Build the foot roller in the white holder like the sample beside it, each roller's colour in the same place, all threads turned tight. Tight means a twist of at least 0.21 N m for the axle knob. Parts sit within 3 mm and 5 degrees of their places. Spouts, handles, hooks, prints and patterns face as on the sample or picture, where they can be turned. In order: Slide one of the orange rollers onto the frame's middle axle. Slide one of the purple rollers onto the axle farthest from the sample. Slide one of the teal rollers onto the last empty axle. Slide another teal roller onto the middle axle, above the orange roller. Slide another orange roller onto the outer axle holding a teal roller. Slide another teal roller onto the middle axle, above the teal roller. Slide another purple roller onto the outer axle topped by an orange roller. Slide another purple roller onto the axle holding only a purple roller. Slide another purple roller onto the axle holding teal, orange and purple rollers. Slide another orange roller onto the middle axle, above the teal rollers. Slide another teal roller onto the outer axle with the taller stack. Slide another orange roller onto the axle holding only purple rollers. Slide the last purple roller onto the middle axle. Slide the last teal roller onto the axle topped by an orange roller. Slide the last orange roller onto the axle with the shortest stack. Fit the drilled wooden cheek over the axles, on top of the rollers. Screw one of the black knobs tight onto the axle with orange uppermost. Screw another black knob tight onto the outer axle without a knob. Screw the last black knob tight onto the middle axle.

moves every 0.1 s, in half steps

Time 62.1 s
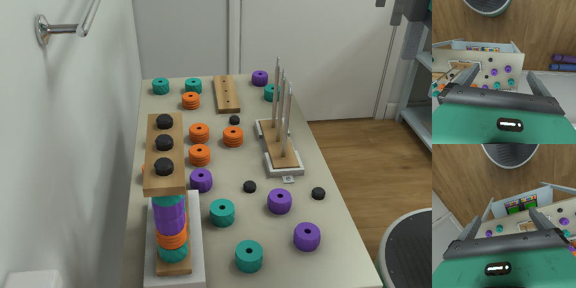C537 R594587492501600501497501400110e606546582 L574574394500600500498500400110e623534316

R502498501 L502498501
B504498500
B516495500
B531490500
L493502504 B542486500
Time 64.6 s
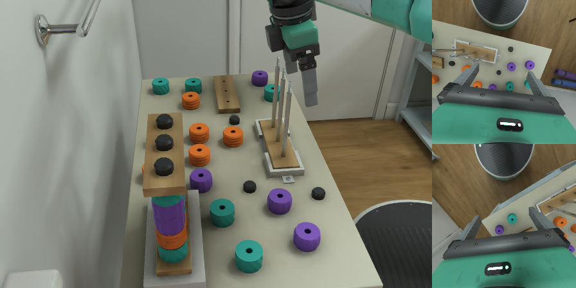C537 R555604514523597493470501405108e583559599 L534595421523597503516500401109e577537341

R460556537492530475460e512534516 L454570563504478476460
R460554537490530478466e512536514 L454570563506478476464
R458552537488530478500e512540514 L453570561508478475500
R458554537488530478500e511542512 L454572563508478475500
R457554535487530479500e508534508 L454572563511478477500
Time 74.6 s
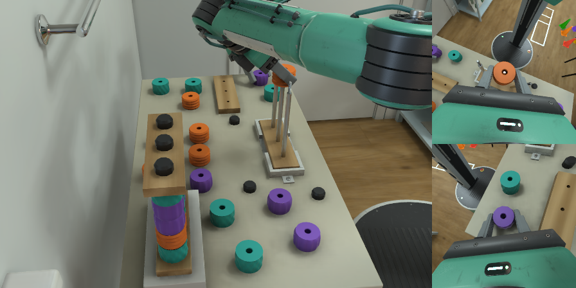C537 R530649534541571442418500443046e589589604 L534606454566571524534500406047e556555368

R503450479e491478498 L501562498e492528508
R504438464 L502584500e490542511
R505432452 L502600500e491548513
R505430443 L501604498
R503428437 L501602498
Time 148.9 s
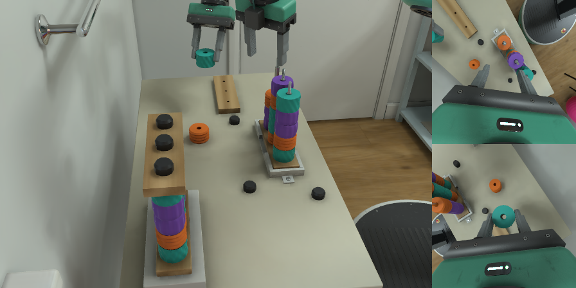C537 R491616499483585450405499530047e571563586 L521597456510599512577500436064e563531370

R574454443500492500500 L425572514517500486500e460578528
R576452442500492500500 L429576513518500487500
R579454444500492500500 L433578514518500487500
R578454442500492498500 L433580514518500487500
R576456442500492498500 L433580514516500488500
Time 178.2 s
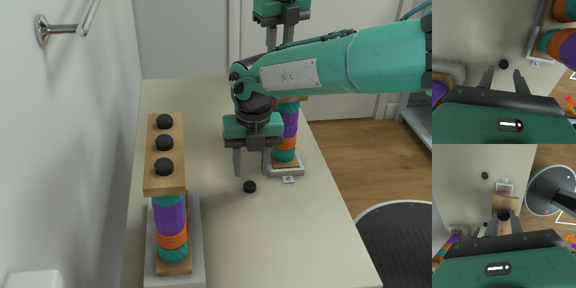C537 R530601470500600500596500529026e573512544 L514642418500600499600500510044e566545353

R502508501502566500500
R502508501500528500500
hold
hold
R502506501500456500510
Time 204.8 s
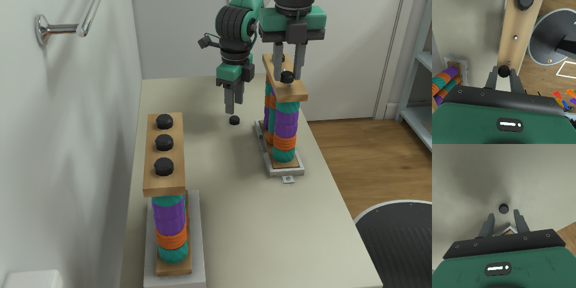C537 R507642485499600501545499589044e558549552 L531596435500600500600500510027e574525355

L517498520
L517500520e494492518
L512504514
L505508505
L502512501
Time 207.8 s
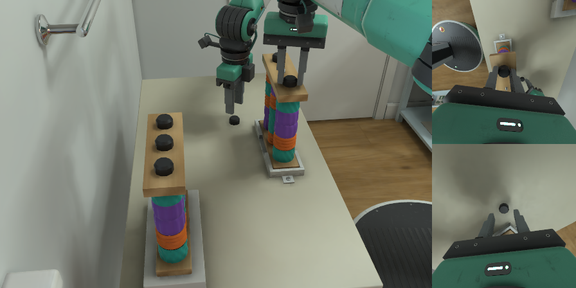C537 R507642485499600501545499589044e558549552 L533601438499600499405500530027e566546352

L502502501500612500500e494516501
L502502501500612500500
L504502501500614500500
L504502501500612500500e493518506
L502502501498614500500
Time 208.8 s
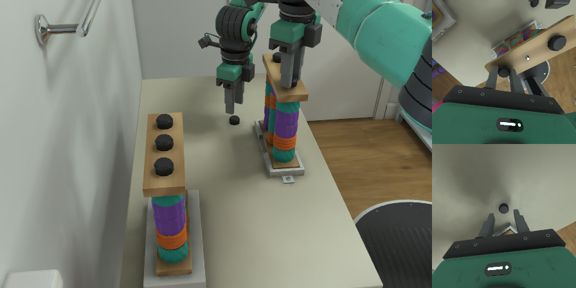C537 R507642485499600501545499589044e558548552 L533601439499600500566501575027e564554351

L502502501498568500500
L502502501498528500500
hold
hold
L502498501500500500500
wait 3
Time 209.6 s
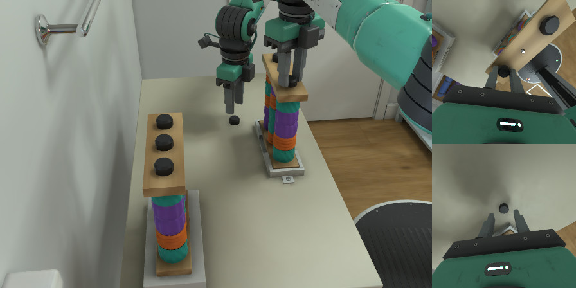C537 R507642485499600501545499589044e558549552 L533601439500600500580500560027e564554352

L502500501498456500510
L502500501498410500508
L502500501500388500500e501486504
L502498501500388500500
L502496501500388502500
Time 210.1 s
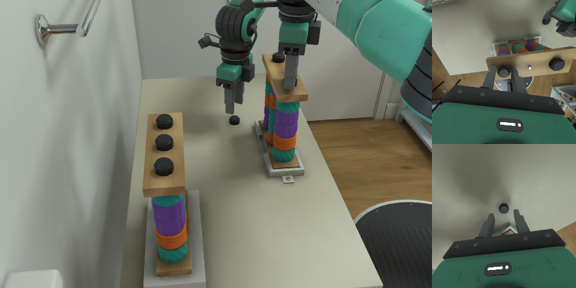C537 R507642485499600501545499589044e558549552 L533601439500600499512501599035e565552352

L502498501500388502500e502486501
L502496500500388500500
L502496500500388500500
L502498501500388500500e501482506
L502500501500388500500
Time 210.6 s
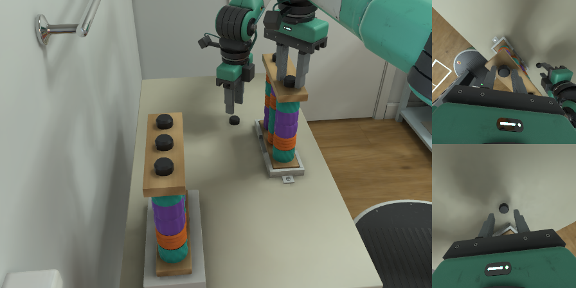C537 R507642485499600501545499589044e558549552 L533601439500600499423500564035e566548352

L502498501500388500500
L502498501500386500500e503484503
L502498500500388500500
L502498500500388500500
L502498501500388500500e503484503
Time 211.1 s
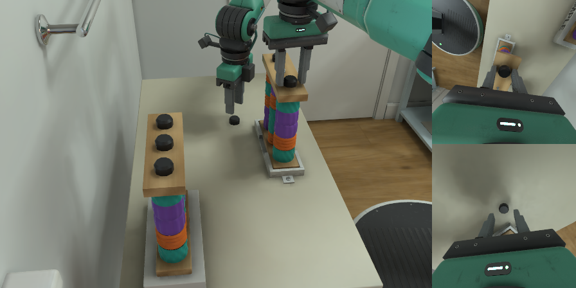C537 R507642485499600501545499589044e558549552 L533601439500600500405500469035e567544352

L502498501500388502500
L502498501500386500500e505476505
L502498501500388500500
L502496500500388500500
L502498500500388500500e503482505
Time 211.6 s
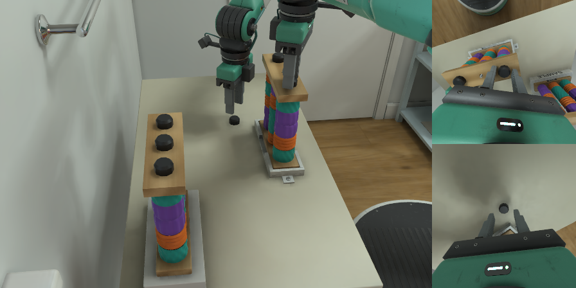C537 R507642485499600501545499589044e558549552 L533601439500600499475499403035e568538353

L502498501500386500500
L502498501500388500500
L502498501500388502500e506478509
L502500500500388502500
L502498501500388500500e507474511
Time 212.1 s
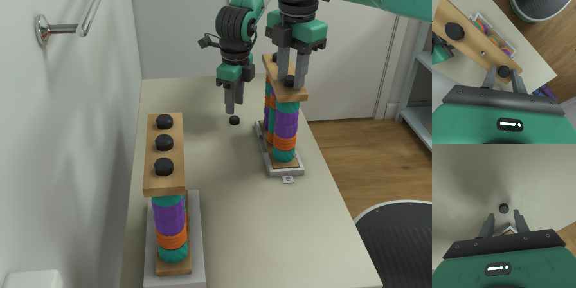C537 R507642485499600501545499589044e558549552 L534601439499600499569500428035e570532355

L502498501500388500500
L502498500500388500500
L502498500500392500500e507476511
L502498500500420502500
L502498501500460502465
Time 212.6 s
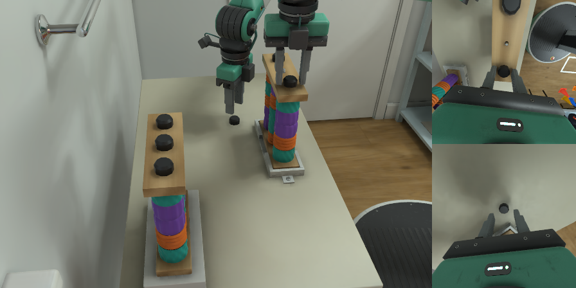C537 R507642485499600501545499589044e558549552 L534601439499600499600501504035e572525357

L502498501500526500500
L502498501500582500500e489524497
L502498501500612500500
L502498501500618500500e488530493
L502498501500616500500
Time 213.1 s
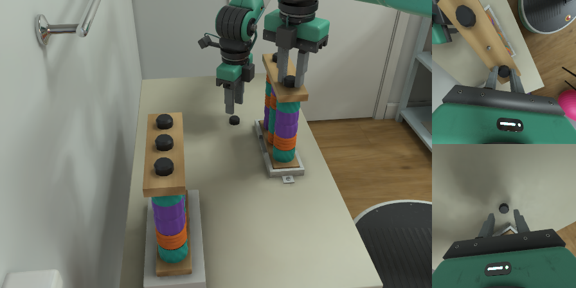C537 R507642485499600501545499589044e558549552 L533601439500600500581500441027e571530355

L502498501500616500500e489528497
L502498501500618500500
L502498501500616500500e489526498
L502498501500616500500
L502498501498616500500
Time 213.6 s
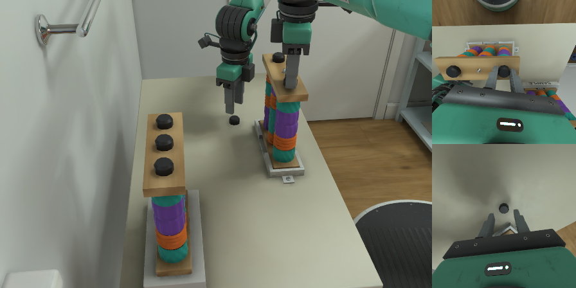C537 R507642485499600501545499589044e558549552 L534601439500600500479500402027e569537353

L502498501498618500500e490524500
L502498501500618500500
L502498501500616500500e492520502
L502498501498616500500
L502498501498616500500e492520502
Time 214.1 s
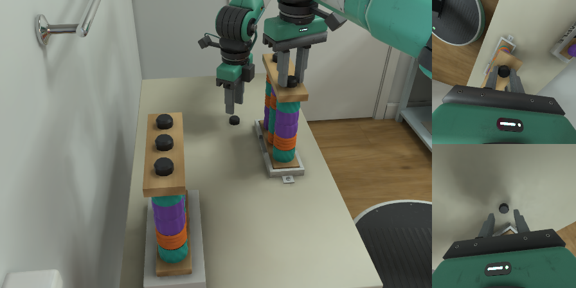C537 R507642485499600501545499589044e558549552 L534601439500600499405500469027e567542352

L502498501500618500500
L502498501500618500500e492520502
L502498501500618500500
L502498501500616500500e494516501
L502498501500616500500
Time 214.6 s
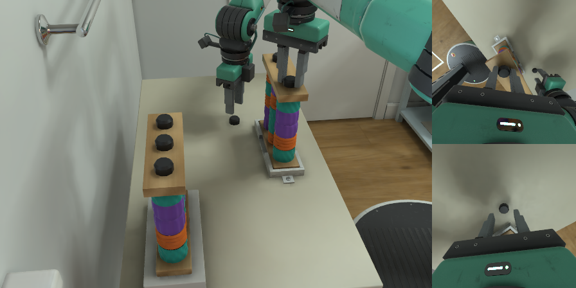C537 R507642485499600501545499589044e558549552 L533601439500600500419500558027e566547352

L502498501500616500500
L502498501500616500500e494518501
L502498501500616500500
L502498501500618500500e495514503
L502498501500616500500
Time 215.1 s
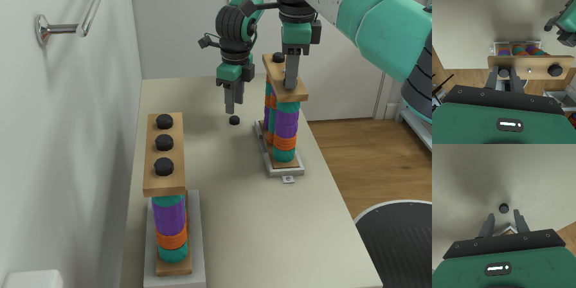C537 R507642485499600501545499589044e558548552 L533601439500600500520500598027e565552352

L502498501500616500500e495512505
L502498501500618500500
L502498501500610500500
L502498501500570500500
L502498501500528500500
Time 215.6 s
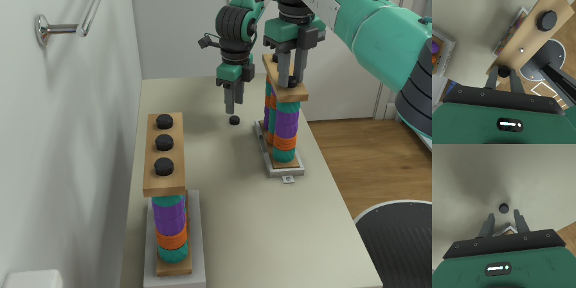C537 R507642485499600501545499589044e558549552 L533601439500600500586500552027e564555352

hold
hold
L502498501500454500510e500490502
L502498501500408500508
L502498501500386500500
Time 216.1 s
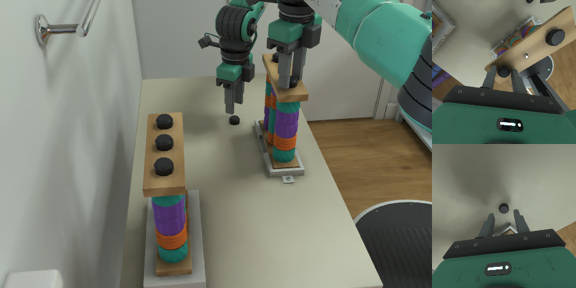C537 R507642485499600501545499589044e558548552 L533601439500600500558500581035e564554352

L502498501500386500500e501486504
L502498500500386500500
L502498500498386500500
L502498500498386500500e501486504
L502498501500386502500
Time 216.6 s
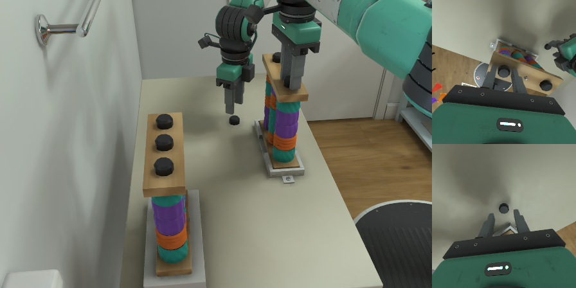C537 R507642485499600501545499589044e558549552 L533601439500600499461501592035e565550352

L502498501500384502500e503482503
L502498501500386500500
L502498501500386500500e501482506
L502498501500386500500
L502498500500386500500
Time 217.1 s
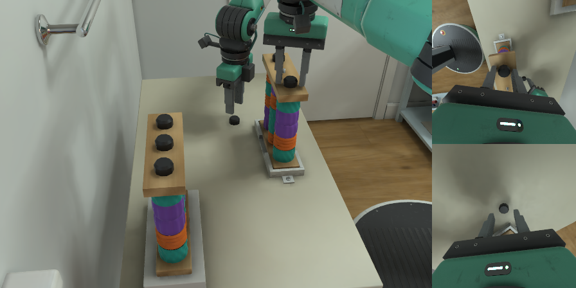C537 R507642485499600501545499589044e558549552 L534601439500600499401500515035e566546352

L502498500500386500500e503484503
L502498500500386500500
L502498501500384502500e503480505
L502498501500384502500
L502498501500386500500e503482505
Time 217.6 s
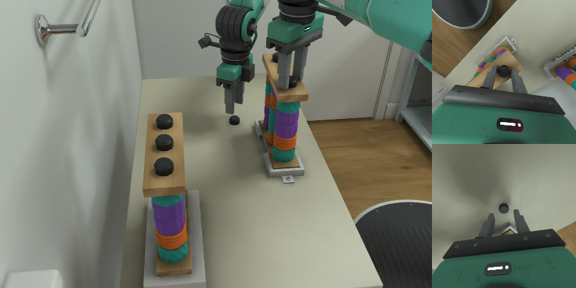C537 R507642485499600501545499589044e558548552 L534601439499600499437499423035e567541353

L502498501500386500500
L502498501500386500500e504480507
L502498501500386500500
L502498501500386502500e506476507
L502498500500386502500
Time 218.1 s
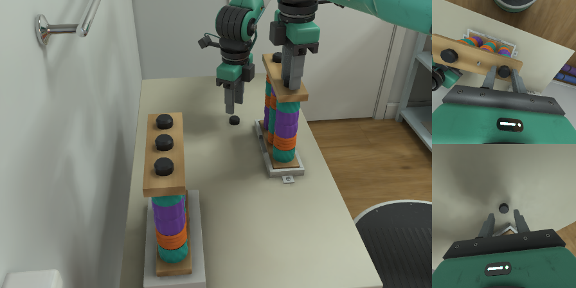C537 R507642485499600501545499589044e558549552 L533601439499600499533499406035e569535354

L502496500500386502500e506476509
L502498500502386500500
L502498501502386500500e507474511
L502498500500384500500
L502498501500390500500
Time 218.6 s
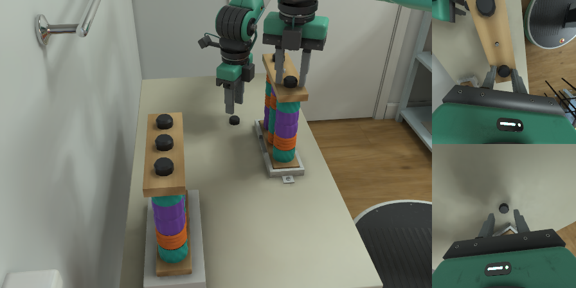C537 R507642485499600501545499589044e558549552 L534601439500600499598500479035e571528356

L502498501500420500500
L502498501500460500465
L502498500500526502500e497502505
L502498500500582500500
L502498501500610500500
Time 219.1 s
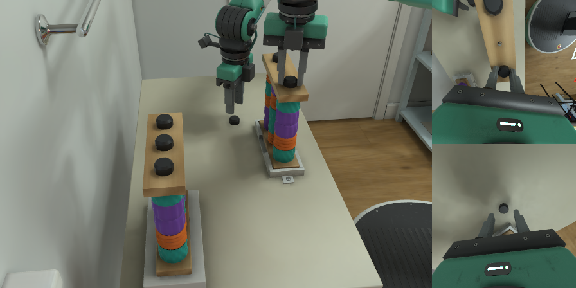C537 R507642485499600501545499589044e558549552 L533601439500600499595500469026e572527356

L502498501500616500500e488532493
L502498501500618500500
L502498501500618500500e490526494
L502498501500616500500
L502498501500616500500
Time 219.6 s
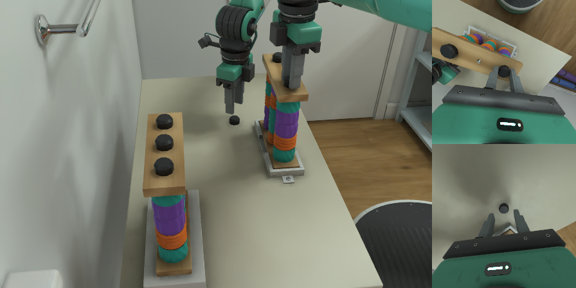C537 R507642485499600501545499589044e558548552 L534601439500600499531499405026e569535354

L502498501500616500500e491526496
L502498501500616500500
L502498501500618500500e492522500
L500498502500618500500
L502498501500618500500e492522500
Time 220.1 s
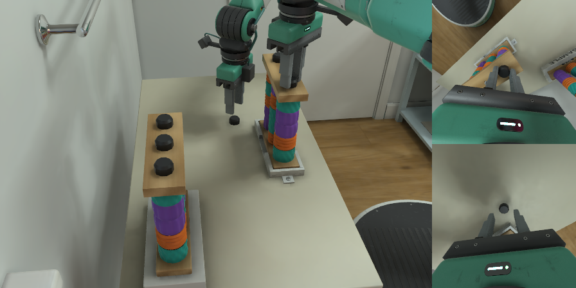C537 R507642485499600501545499589044e558549552 L533601439500600499433499426026e568541353

L502498501500616500500
L502498501500616500500e492520502
L502498501500618500500
L502498501500618500500e494518501
L502498501500616500500
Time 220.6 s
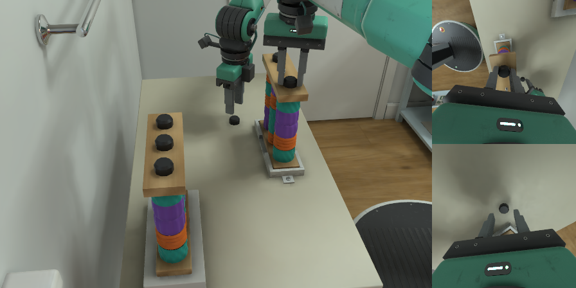C537 R507642485499600501545499589044e558549552 L533601439500600500405500531026e566546352

L502498501500616500500
L502498501500616500500e493518504
L502498501500616500500
L502498501498616500500
L502498501498618500500e495514503
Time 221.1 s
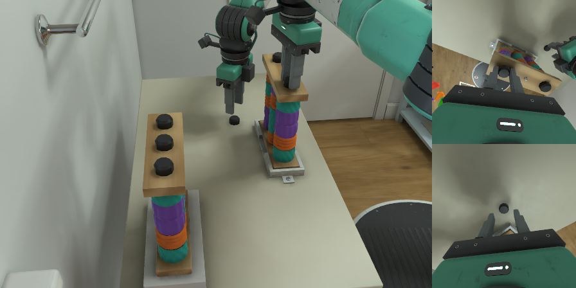C537 R507642485499600501545499589044e558548552 L533601439500600500478500598026e565551352

L502498501498618500500
L502498501498616500500
L502498501500616500500e495516503
L502498501498616500500
L502498501498610500500
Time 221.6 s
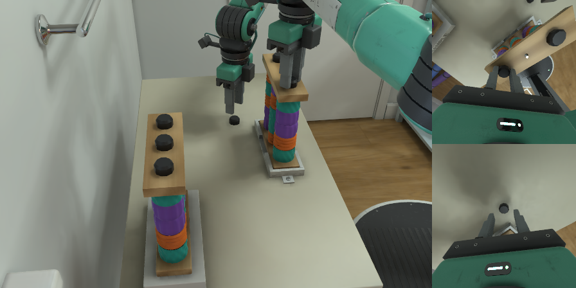C537 R507642485499600501545499589044e558549552 L533601439500600500566500575026e564554352

L502498501500570500500e497508503
L502498501500528500500
hold
hold
L502498501500454500510
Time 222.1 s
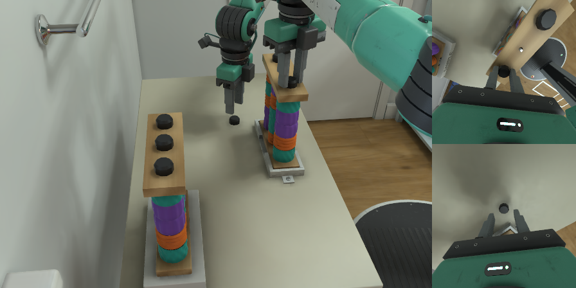C537 R507642485499600501545499589044e558548552 L533601439500600499585500553026e564555352

L502498501500410500509
L502498501500388500500e501486504
L502498501500386500500
L502498500500384502500
L502498500500386502500e502486501
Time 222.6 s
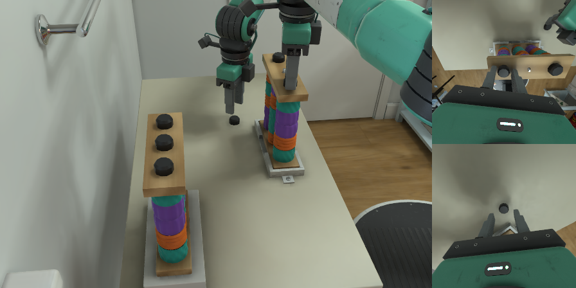C537 R507642485499600501545499589044e558549552 L533601439499600500501500600035e565552352

L502498500500386500500
L502498501500386500500
L502498501500384500500e501484506
L502498501500386500500
L502498501500386500500
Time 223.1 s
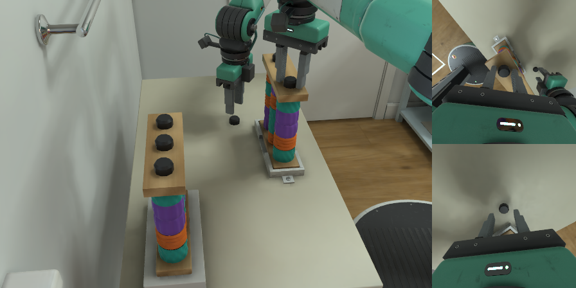C537 R507642485499600501545499589044e558549552 L534601439500600500415500553035e566548352

L502498501500386500500e501482506
L502498500500386500500
L502498500500386500500
L502498501500386500500e503484503
L502498501500384500500
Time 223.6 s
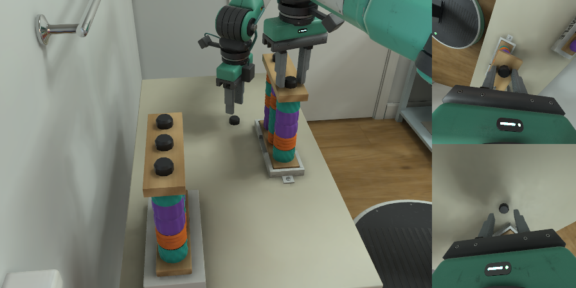C537 R507642485499600501545499589044e558549552 L533601439500600499411499455035e567543352

L502498501500386500500e503480505
L502498500500386500500
L502498501500386502500
L502498501500386500500e504480507
L502498501500386500500
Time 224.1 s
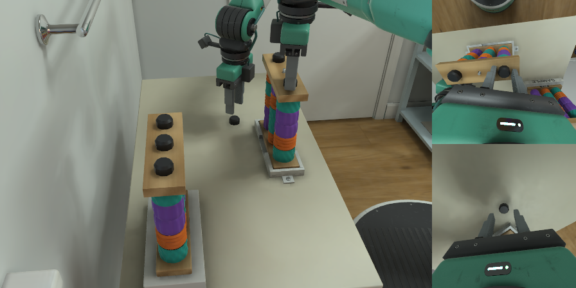C537 R507642485499600501545499589044e558549552 L533601439500600499492499400035e568538353

L500496502500384500500
L502498500500386500500e506478507
L502498500500386502500
L502498500500386502500
L502498501500384500500e505476511
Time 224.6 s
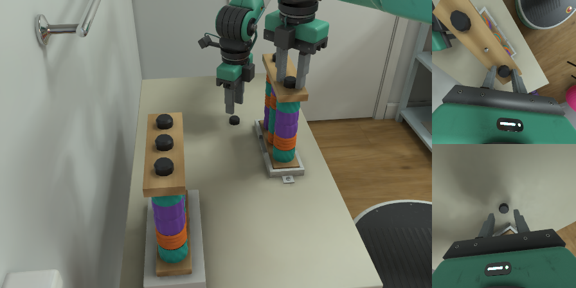C537 R507642485499600501545499589044e558549552 L533601439500600499581500441035e570532355

L502498501500384500500
L502498501500392500500e507472513
L502498500500420502500
L502498500500460502465
L502498501500526500500
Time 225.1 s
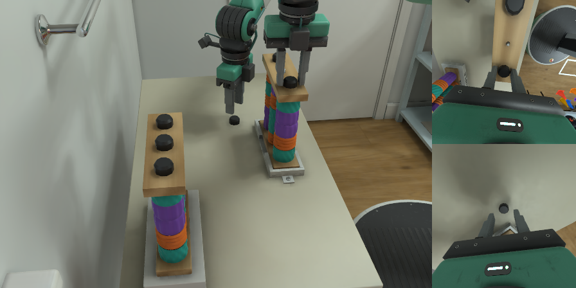C537 R507642485499600501545499589044e558549552 L533601439499600499600501503027e572526357

L502498501500582500500
L502498501500610500500e488530493
L502498501500616500500
L502498501500618500500e489528497
L502498501500618498500
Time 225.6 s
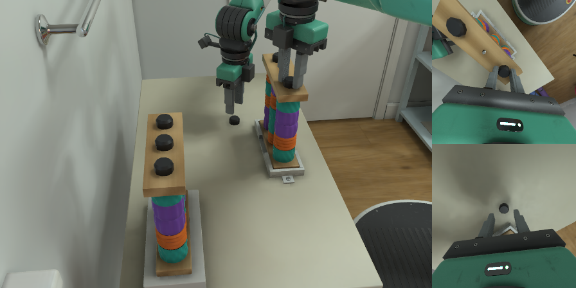C537 R507642485499600501545499589044e558549552 L533601439499600500558500419026e570533354

L502498501500618498500e489526498
L502498501498616500500
L502498501498616500500
L502498501498618500500e490524500
L502498501498616499500
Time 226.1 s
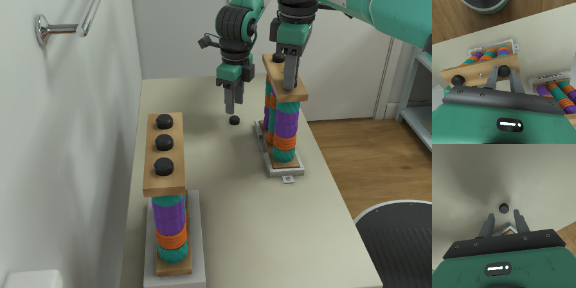C537 R507642485499600501545499589044e558549552 L533601439499600500459500409026e568539353

L502498501498616500500e490520502
L502498501498616500500
L502498501500618500500e492520502
L502498501500616500500
L502498501500616500500e494518501
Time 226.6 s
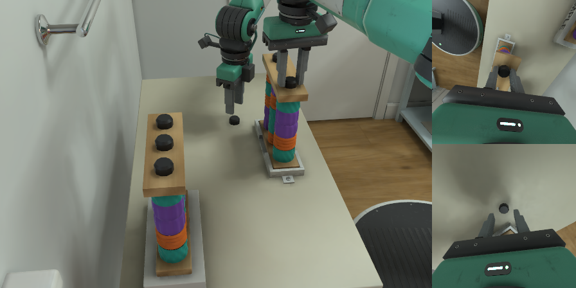C537 R507642485499600501545499589044e558549552 L533601439500600500402500479026e567544352

L502498501500616500500
L502498501500618500500
L502498501500618500500e493518504
L502498501500618500500
L502498501498616500500
